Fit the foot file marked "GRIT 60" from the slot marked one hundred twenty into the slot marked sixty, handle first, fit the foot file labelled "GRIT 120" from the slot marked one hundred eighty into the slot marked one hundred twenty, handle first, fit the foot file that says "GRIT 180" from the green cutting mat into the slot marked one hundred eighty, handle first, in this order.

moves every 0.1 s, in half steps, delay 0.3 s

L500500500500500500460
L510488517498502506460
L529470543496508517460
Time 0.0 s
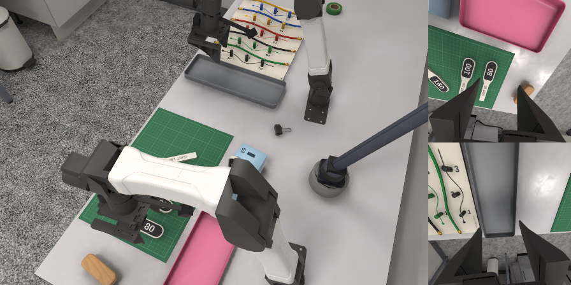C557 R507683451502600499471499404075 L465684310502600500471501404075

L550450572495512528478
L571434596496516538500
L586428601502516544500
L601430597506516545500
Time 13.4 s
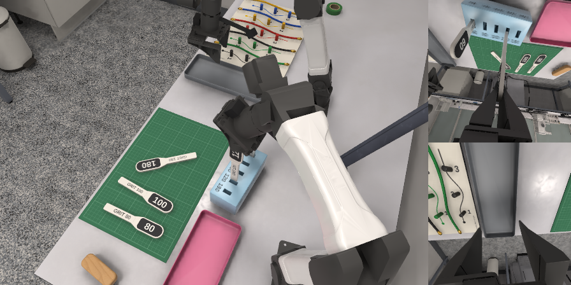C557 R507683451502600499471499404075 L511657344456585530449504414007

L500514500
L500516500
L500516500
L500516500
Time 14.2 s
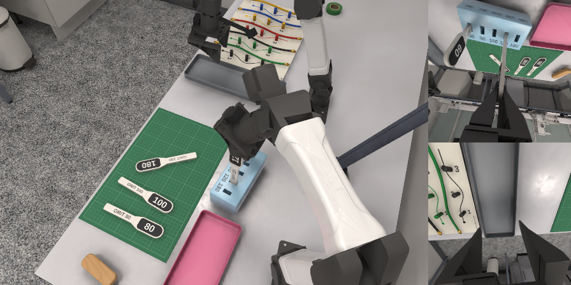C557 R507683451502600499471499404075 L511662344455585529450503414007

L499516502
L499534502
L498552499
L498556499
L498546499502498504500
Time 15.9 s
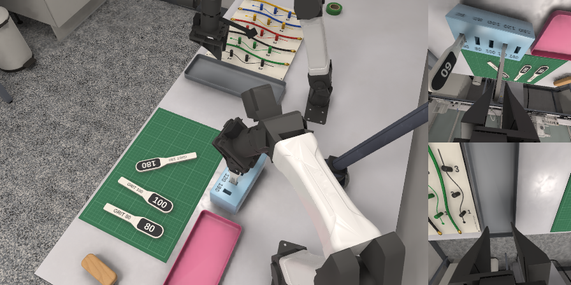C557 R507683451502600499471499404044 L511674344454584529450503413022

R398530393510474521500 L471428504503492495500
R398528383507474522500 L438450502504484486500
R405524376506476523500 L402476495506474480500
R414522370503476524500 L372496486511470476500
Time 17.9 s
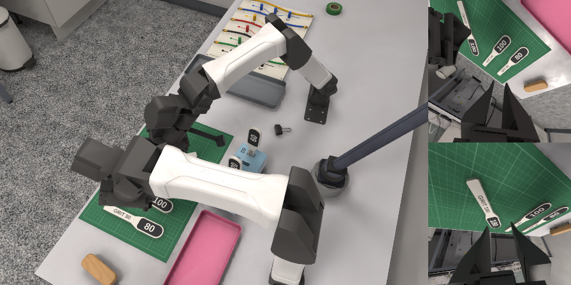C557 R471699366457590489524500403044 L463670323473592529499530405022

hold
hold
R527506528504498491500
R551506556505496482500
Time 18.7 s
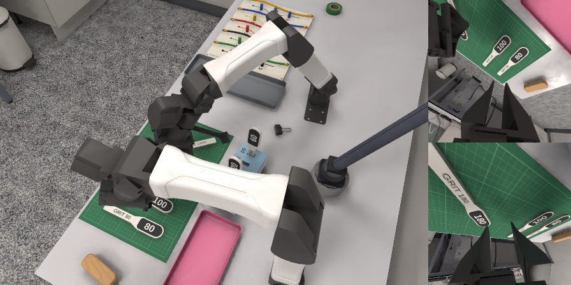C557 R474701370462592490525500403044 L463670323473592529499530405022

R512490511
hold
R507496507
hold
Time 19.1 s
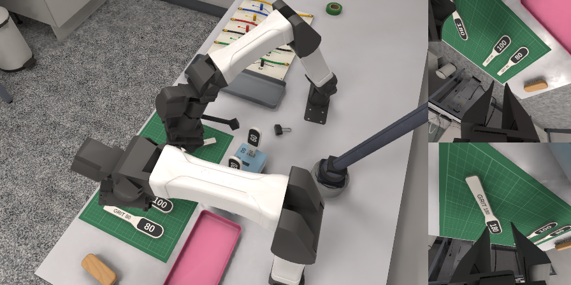C557 R483701378470595491528500404044 L463670323473592529499530405022

hold
hold
R510510521501500491500
R516526537504498483500
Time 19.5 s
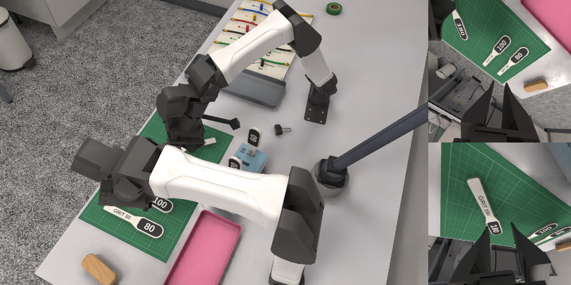C557 R483701379471595492528500404044 L463670323473592529499530405022

R515540542504498483500
R511552534
R509560523
R506560513
R503550509
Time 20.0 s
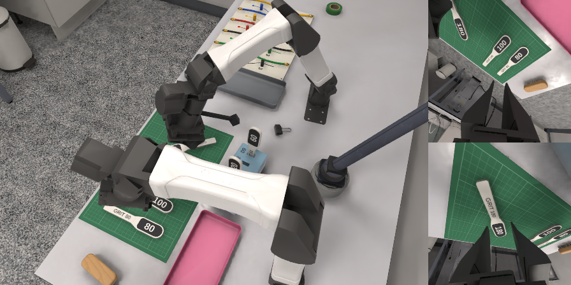C557 R484702382475596492528500404044 L463670323473592529499530405022

R503538507
hold
hold
R503520507499500497460
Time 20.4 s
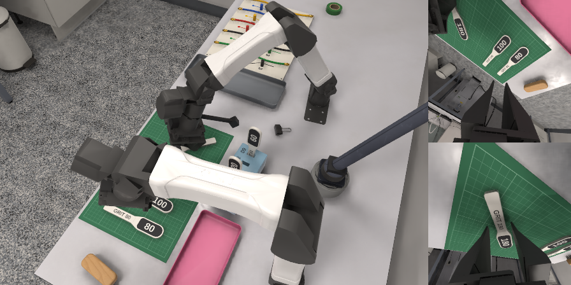C557 R485710385478597493529500404044 L463670323473592529499530405022

R503520507499500497460
R503520507501500496471
hold
hold
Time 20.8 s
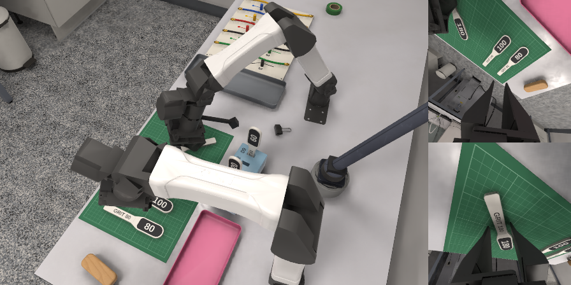C557 R485711385478597493529499404029 L462670323473592529499530405022

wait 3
R499484502498500499500
R494452501496498502500 L496498507503502499500
R491426499489494505500 L497490534515506496500
R486410496482486509500 L493478565530512491500
R482402491467474517500 L490462594547518488500
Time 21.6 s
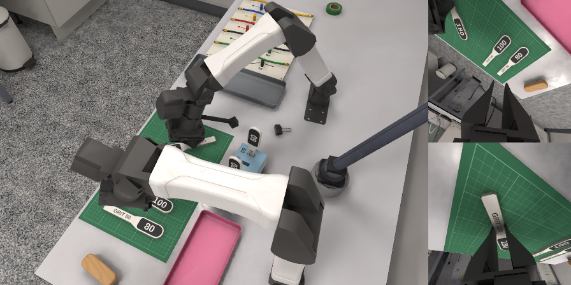C557 R485711385478597493529499404019 L462670323473592529499530405022

R479400488457462524500 L489450610558524486500
R477398487450454531500 L491440617564528483500
R481400489449450536500 L495434612564530483500
R488404492452450540500 L497434604562528484500
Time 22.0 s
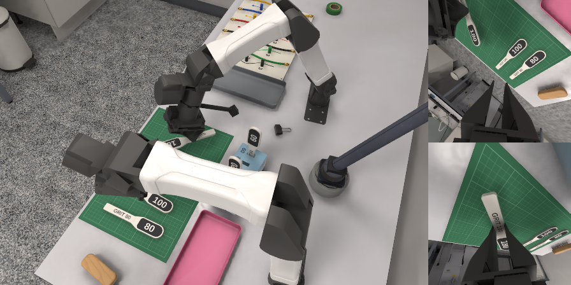C557 R484700385478595480538489408019 L461665334480586547494547412022

R492406494457452543500 L500438594555526486500
R496410499462456542500 L509458573540520491500
R497416501470464538500 L517478550522512496500
R499438502479476527500 L514492529511506498500
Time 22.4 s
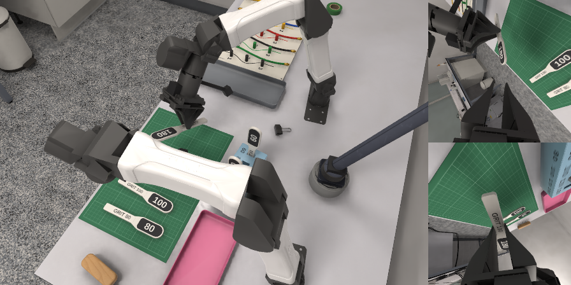C557 R481684382470579447566476428019 L461654352498563577487576437022

L509502516
R500482500494496508500
hold
hold
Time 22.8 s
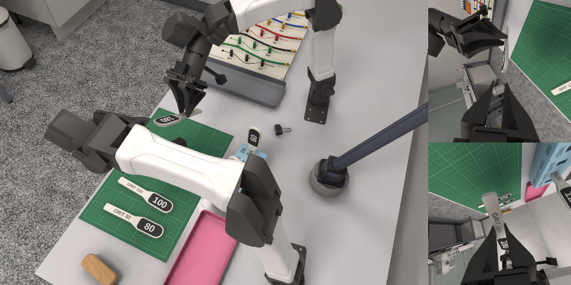C557 R481673382469565430581479445019 L462650359504553585485584448022

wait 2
L509502508
L512510515502500501500
L520518521
L524520526
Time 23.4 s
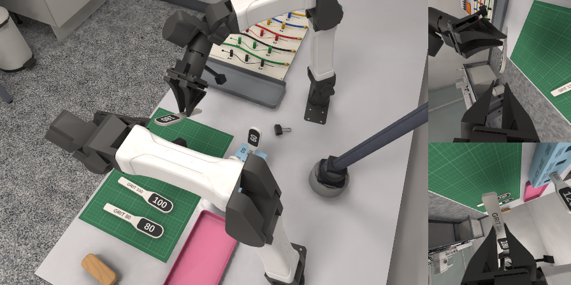C557 R481673382469564429582480447019 L462651360505553585486584448022

L529522529
L530526534
L529524532
L524520528
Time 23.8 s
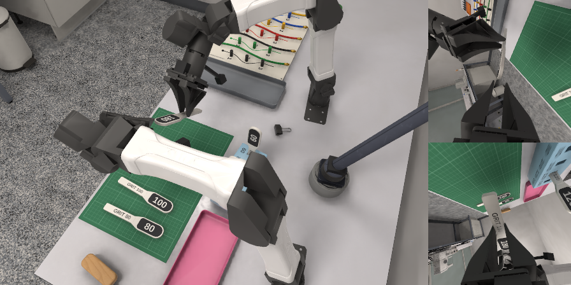C557 R481673382469564429582480447019 L464655362505552585486585449022

L517512518
hold
hold
hold
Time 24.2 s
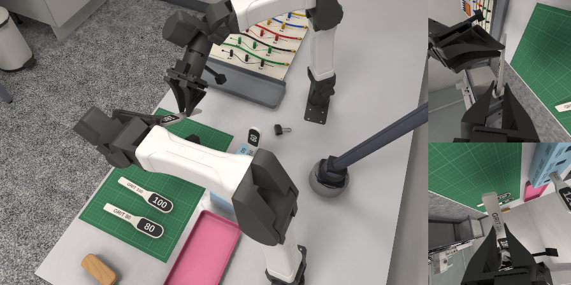C557 R481673382469564429582480447019 L469659368505552585486585449022

L506496502501498503478
hold
hold
L503494502
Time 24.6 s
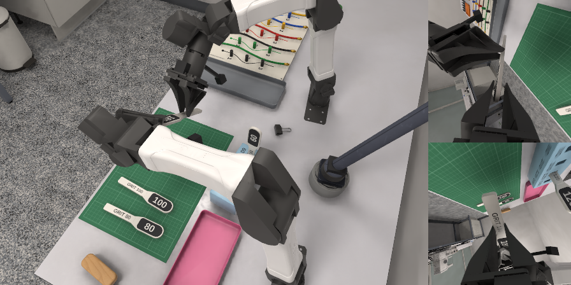C557 R481673382469564429582480447019 L469661369505552585486585449022

hold
hold
hold
hold
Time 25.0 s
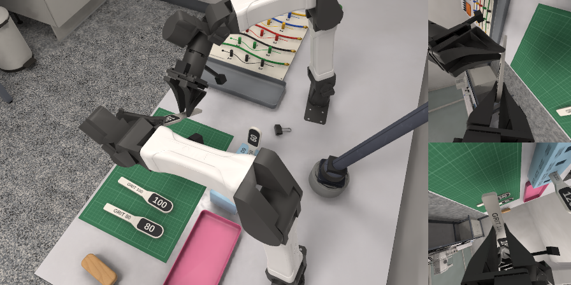C557 R481673382470564429582480447019 L470660369505551586487585449011

R497486501498500506525
hold
R498486503
hold
R504480512498500503500
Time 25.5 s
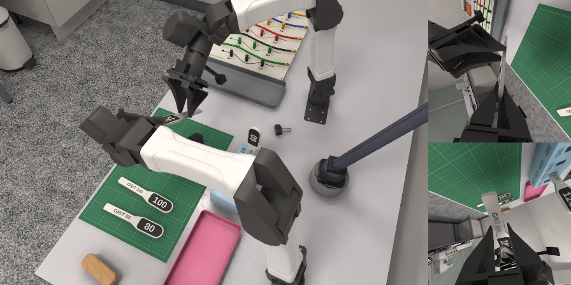C557 R481673382469563429582480447041 L470660369505551586486585450007

R511462527 L503496499499500502500
R518452553501506498500
R521454579506516492500
R517470593511528483500 L493482507497496512500
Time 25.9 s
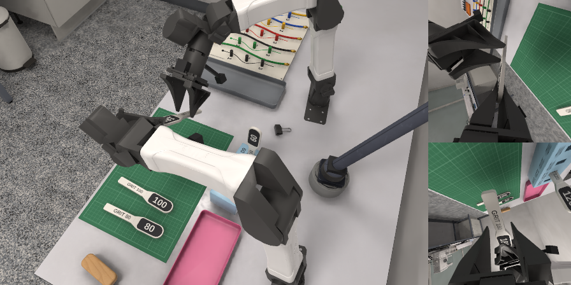C557 R481672383469563429582480447044 L469661369504552586486585449007

R511498599515538474500 L472458520494490530500
R505510583515536474500 L461424529489480548500
R501508552 L464392531484472564500
R498506525 L491380513476468568500
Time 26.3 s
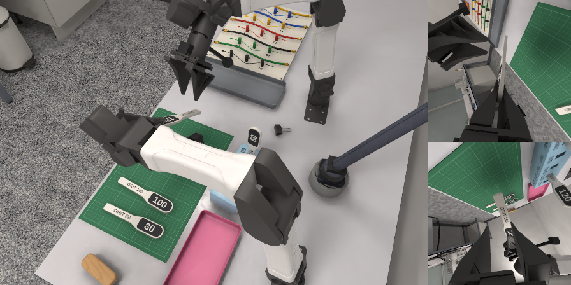C557 R484668396467569435574476437044 L469661369502553585485584448007

L529386488468470565500
L572422454460478553500
L608470425452488535500
L627510404445498521500
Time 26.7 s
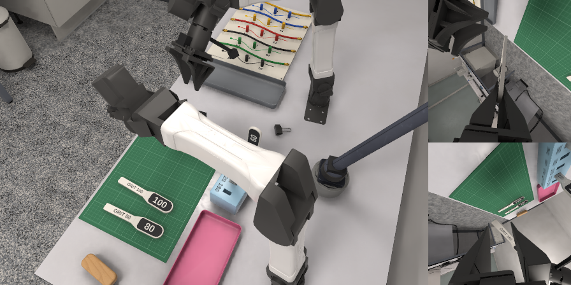C557 R485669403466574442564474428044 L464650373476559577471571436007

L632540393443506510500
L627550386443514503500
L621550377443518498500
L608546382447520496500
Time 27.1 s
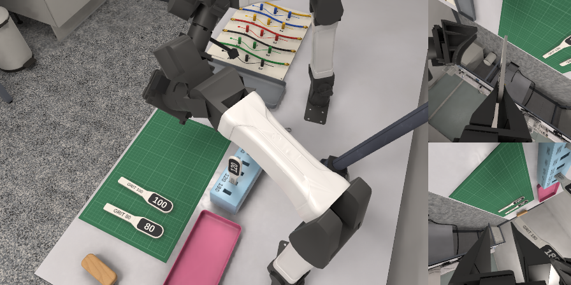C557 R485669403466574442564474428044 L481643361454570555462540417007

L591544397455518496500
L567542429468512498500
L541536467484506499500
L522526493
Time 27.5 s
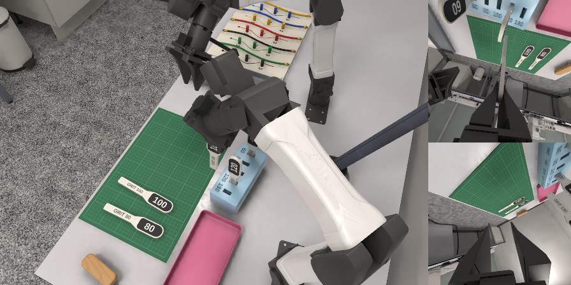C557 R485669403466574443564474428044 L498651344458583537454515413007

L509514501
hold
hold
hold
